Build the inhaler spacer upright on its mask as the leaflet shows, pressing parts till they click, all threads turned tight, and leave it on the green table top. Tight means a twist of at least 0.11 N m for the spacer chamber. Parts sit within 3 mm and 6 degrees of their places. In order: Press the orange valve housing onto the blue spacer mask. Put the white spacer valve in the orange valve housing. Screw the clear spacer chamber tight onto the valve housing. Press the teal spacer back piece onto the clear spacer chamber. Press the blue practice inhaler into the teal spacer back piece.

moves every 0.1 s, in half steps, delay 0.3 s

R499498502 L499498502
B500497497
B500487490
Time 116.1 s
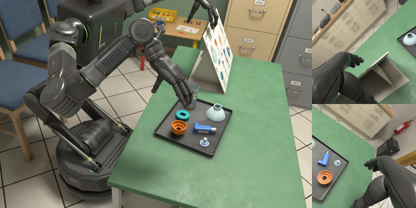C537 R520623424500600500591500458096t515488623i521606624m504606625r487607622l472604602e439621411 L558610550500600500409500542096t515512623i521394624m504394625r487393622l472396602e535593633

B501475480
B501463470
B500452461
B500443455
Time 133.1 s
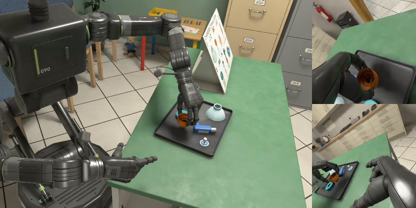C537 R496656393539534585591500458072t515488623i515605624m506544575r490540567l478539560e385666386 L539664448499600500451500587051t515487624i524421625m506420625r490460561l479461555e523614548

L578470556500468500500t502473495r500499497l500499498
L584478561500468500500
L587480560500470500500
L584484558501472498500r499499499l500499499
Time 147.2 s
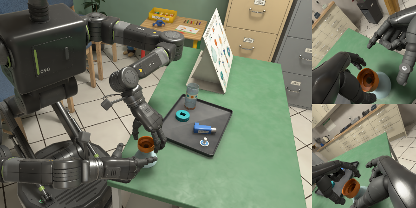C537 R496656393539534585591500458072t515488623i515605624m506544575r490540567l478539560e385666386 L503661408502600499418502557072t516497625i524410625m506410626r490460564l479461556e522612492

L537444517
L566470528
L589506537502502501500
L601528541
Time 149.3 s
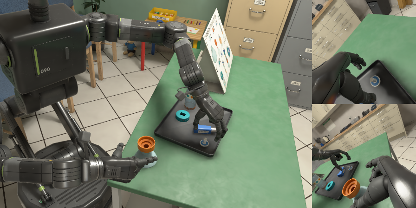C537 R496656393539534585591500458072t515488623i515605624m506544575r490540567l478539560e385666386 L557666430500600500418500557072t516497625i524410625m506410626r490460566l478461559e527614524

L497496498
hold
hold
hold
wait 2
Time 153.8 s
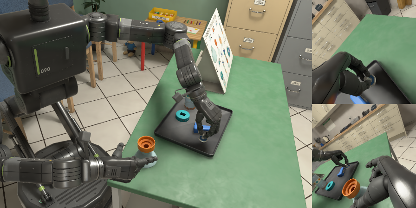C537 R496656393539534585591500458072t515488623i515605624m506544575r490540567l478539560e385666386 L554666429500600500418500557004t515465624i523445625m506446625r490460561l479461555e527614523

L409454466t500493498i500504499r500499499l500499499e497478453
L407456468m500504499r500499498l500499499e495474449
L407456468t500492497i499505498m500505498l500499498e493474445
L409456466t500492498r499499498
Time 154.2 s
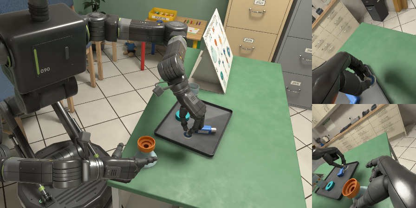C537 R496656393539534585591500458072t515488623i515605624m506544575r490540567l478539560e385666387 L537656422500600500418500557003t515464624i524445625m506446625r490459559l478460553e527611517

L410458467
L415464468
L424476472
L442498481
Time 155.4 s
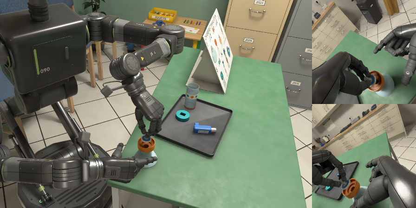C537 R496656393539534585591500458072t515488623i515605624m506544575r490540567l478539560e385666386 L503650409500600500418500557002t515464624i524446625m506447626r490458556l478458551e522606493

hold
hold
L500498503
hold
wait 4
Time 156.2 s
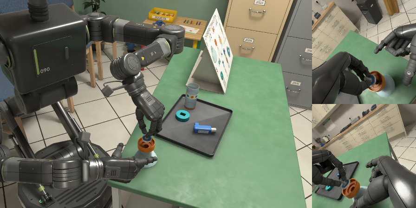C537 R496656393539534585591500458072t515488623i515605624m506544575r490540567l478539560e385666386 L503650410500600500418500557002t515464624i524446625m506447626r490458556l478458551e522606493

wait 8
L497504500501500498500
L496508499502500497500
L497512498504500495500
L497512498504500495500
L496514499504500495500
L497514500
L499516502501500498500
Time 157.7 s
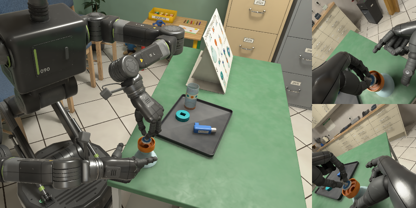C537 R496656393539534585591500458072t515488623i515605624m506544575r490540567l478539560e385666386 L503652409502600501418501557002t515464624i524446625m506447626r490458556l478458551e521606492

L499516502
L499514502
L499510502
hold
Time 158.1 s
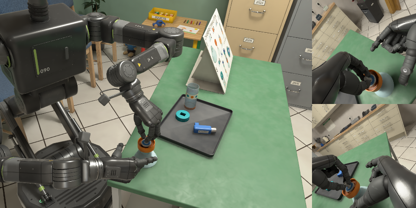C537 R496656393539534585591500458072t515488623i515605624m506544575r490540567l478539560e385666386 L503655409504600503418502557002t515464624i524446625m506447626r490458556l478458551e521608490

hold
hold
hold
hold
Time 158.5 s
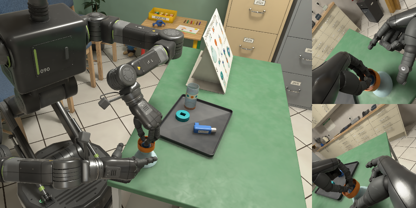C537 R496656393539534585591500458072t515488623i515605624m506544575r490540567l478539560e385666386 L503658409504600503418502557003t515464624i524446625m506447626r490458556l478458551e521609490

Lt500493498i499503500m500503499r500499499
Lt500498500i500501500m500501500r500499500
L499496502t500501500i500500499m500499500r500501500
Lt500501500i500499499r500501500
Lt500502500i500498500m500498500
Lt500502500i500497500m500497500
Lt500505499i500493500m500492499r500500502l500501501
Lt500505499i500492500m500491499r500501504
Lt500503500l501502505
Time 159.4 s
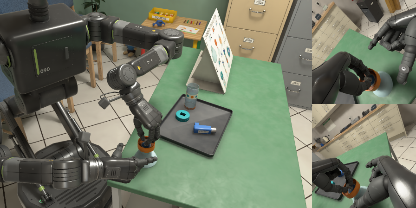C537 R496656393539534585591500458072t515488623i515605624m506544575r490540567l478539560e385666386 L503658409504600503418501557006t515466625i524445625m506445626r490458556l478458551e521609490

Lm500497500r500501506l501501503
Ll501502504
Lr500500504l501501503
L500494500r500500502
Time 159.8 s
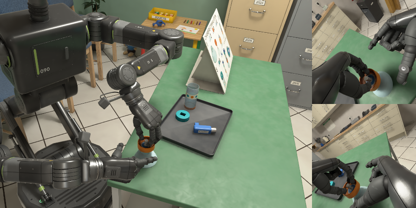C537 R496656393539534585591500458072t515488623i515605624m506544575r490540567l478539560e385666386 L503658409504600503418502557020t515471624i524436625m506436625r490459560l478460554e521609490

L499484502r500500502l500500502
L499472502
L499466502
L499466502l500499501
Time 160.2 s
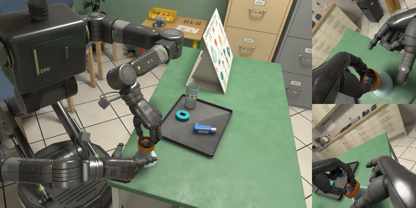C537 R496656393539534585591500458072t515488623i515605624m506544575r490540567l478539560e385666386 L503657409504600503418501557020t515471624i524436625m506435625r490460565l479462558e521609490

L499478502
hold
hold
hold
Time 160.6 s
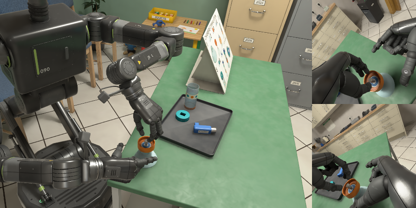C537 R496656393539534585591500458072t515488623i515605624m506544575r490540567l478539560e385666386 L503651409504600503418502557020t515471624i524436625m506435625r490460566l478461559e521606490

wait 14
L510496520t500506500i499494500m500494500e508492520
L522492541t500511500i499488500m500489500
L536488563t500516500i500484500m500484500
L544488576499500502500t500518500i500483500m500483500
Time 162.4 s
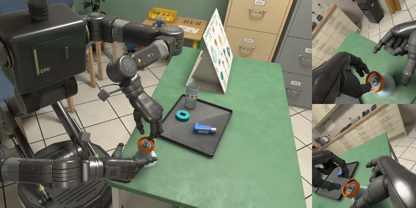C537 R496656393539534585591500458072t515488623i515605624m506544575r490540567l478539560e385666386 L503651409504600503418502557020t515471624i524436625m506435625r490460566l478461559e521606490

L551488586t500516500i500485500m500485500
L554486593499500502500e517498613
L556486597499500502500e507494616
L556484597
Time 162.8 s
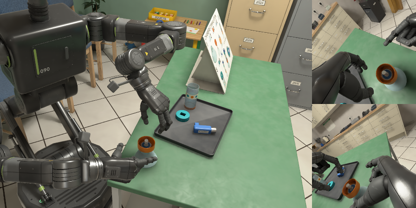C537 R496656393539534585591500458072t515488623i515605624m506544575r490540567l478539560e385666387 L510649420504600503418502557052t515486625i524420625m506419625r490460566l478461559e525605503

L554484596499500502500
L557484595
L557486595500500503500
L557484595
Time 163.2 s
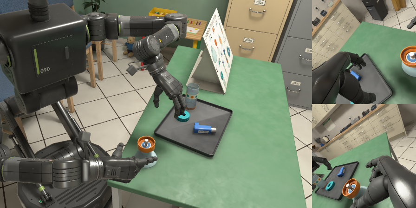C537 R496656393539534585591500458072t515488623i515605624m506544575r490540567l478539560e385666387 L521647439503600502418502557071t515497625i524410625m506410625r490460566l478461559e527605527

L554484596499500502500
L553484595
L552486589
L546490580500500500500
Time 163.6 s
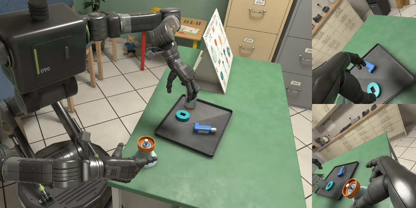C537 R496656393539534585591500458072t515488623i515605624m506544575r490540567l478539560e385666387 L533644459502600501418501557072t515497625i524410625m506410625r490460566l478461559e522607551

L540496568
L532500555499500502500
L519512536
L507520517
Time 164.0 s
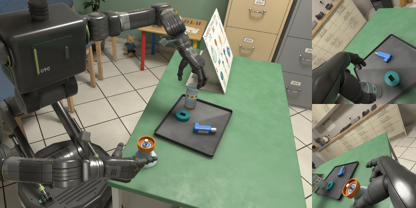C537 R496656393539534585591500458072t515488623i515605624m506544575r490540567l478539560e385666387 L544642478501600500418501557072t515497625i524410625m506410625r490460566l478461559e512608569

L499516504
hold
L498498499
hold
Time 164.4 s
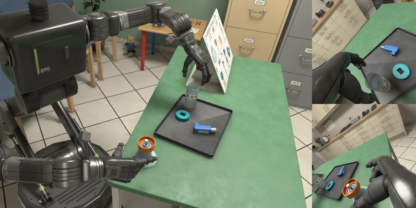C537 R496656393539534585591500458072t515488623i515605624m506544575r490540567l478539560e385666387 L549645486500600500418500557072t515497625i524410625m506410625r490460566l478461559e507609575

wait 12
R498498503i500498501 L497500500i500502500m500501500
R503504517t500506502i500490502 L497514500t500496500i500505500m500505500
R509512531t500511502 L496528502
R516516543t500511501 L496536502t500496500
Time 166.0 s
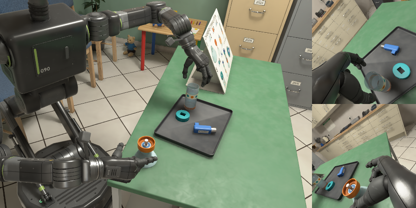C537 R496656393539534585591500458072t515488623i515605624m506544575r490540567l478539560e385666387 L549645486500600500418500557072t515497625i524410625m506410625r490460566l478461559e507609575

R518516547t500504500i500497500 L497536500t500499500i500502500
R516516543t500502499 L498530499t500492500i500505500m500504500r500500499l501500499
R513514537t500502500i500497500m500500499r500500499 L497522500t500499500i500501500m500501500r500500501l501500500
R510508527t500510501i500489501m500500497r500500497l501500498e511512515 L496510499t500493500i500503500m500503500r500500499l500500499
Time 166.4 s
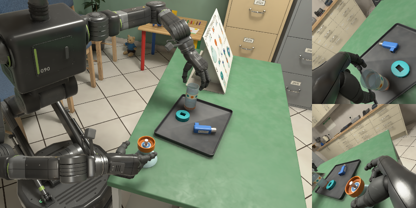C537 R499659400539534585591500458056t515499625i515595626m506544575r490540567l478539560e386667389 L549652486500600500418500557063t515493625i523415625m506415625r490460566l478461559e507609576

R508506520t499500500i500501500m500499500r500500499l501500500 Lt500502500i500497500m500498500r500500501l500500501
R503502512t500498500m500500501r500500501
R499498504i500506499l500500501
hold
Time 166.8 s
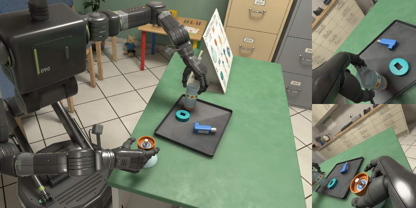C537 R502662407539534585591500458047t515504625i515588626m506544573r490540565l479539559e388671393 L549656486500600500418500557055t515488625i523418625m506417625r490460566l479461559e506610576

hold
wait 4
Rt500503500i500495500 Lt500496500i500506500m500505500
hold
Rt500503500i500495500 Lt500496500m500505500
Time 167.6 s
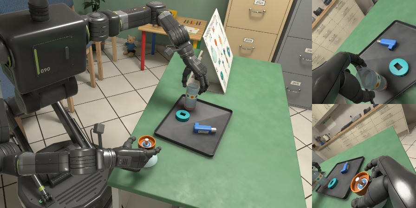C537 R502662408539534585591500458054t515500625i515594625m506544574r490540566l479539560e388671393 L549656486500600500418500557060t515491625i524415625m506415625r490460567l479461560e506610576

Rt500503500i500495500 Lt500496500i500505500m500505500
Ri500495500 Lt500496500i500505500m500505500
Rt500503500i500495500 Lt500496500i500505500m500505500
Rt500503500i500495500 Lt500501500i500499500m500505500
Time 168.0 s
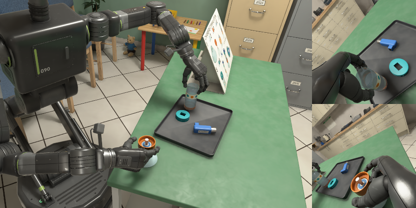C537 R502662408539534585591500458048t515503625i515588625m506544574r490540566l479539560e388671393 L549656486500600500418500557051t515487625i523421625m506420625r490460567l479461560e506610576

Ri500495500 Lt500500499i500500501m501500500
Rt500503500i500495500 Lt501490499i500504500m500503499r500500498l500500499
Ri500501500 Lt501480497i499509499m500506498r500500497l500500497
Rt500503500 Lt502475496i499512498m500511497l501500497
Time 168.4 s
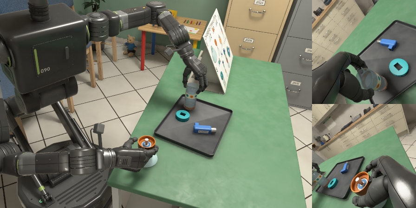C537 R502662408539534585591500458041t515506625i515582625m506544574r490540566l479539560e388671393 L549656486500600500418500557048t515487625i524423625m506425625r490460567l479461560e506610576

Rt500503500 Lt501477496m500511497r500500497
Rt500503500 Lt502476495i499514497m500513497r500500497l501499498
Rt500503500 Ll501500498
Rt500503500 Lr500500497l500500498
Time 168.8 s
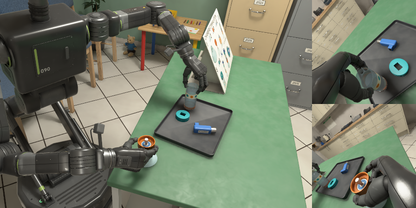C537 R502662408539534585591500458039t515510625i515582625m506544574r490540566l479539560e388671393 L549656486500600500418500557043t515483625i524424626m506425625r490460563l479461557e506610576

Rt500499500i500499500 Ll500500498
Rt500507499i500491499m500500499r500500498l500500499
Rt500516498i501482498m500500497r500500497l500500497 Lr500499497l500499498
Rt501523496i502477496
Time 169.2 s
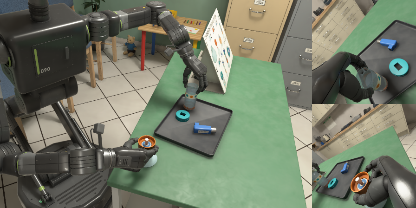C537 R502662408539534585591500458037t515511625i515583625m506544574r490540566l479539560e388671393 L549656486500600500418500557043t515483625i524425625m507426625r490460560l479460554e506610576

Rm500500497r500500497l501501497
Rt502524496i503476496m500500497r500500497l501501498 L496488499500496500500m499512496r500499498l500499498
Rm500500497l501501498 L496470499500492500500
R497498500m500500497r500500497l500500498 L497452498500486500500
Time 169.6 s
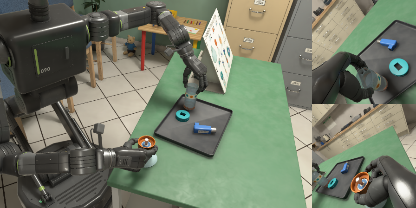C537 R502662408539534585591500458034t515513624i515580625m506544572r490540564l479539557e388671393 L549656486500600500418500557043t515483625i524425625m507426625r490459558l479459552e506610576

Rm500500497l500500498 L496440495500480500500r499498499
R497500500 L488438482500472500500
Rm500500497r500501497l500501498 L475446462500466500500e543486444
R498502499 L462454440501466498500e552480421
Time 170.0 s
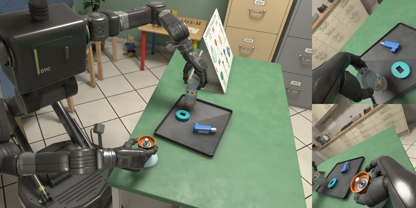C537 R502662408539534585591500458034t515513624i516580625m506544568r490540560l479540554e388671393 L549649486500600500414500551043t515483625i524425625m506426625r490458556l478458551e507610575

Rt502524496m500500497l500501498 L450462422501468498500e557476401
Rm500501498r499501499 L443472412502466501500e557474381
R497500500 L443474412502464501500
L443474412500462500500
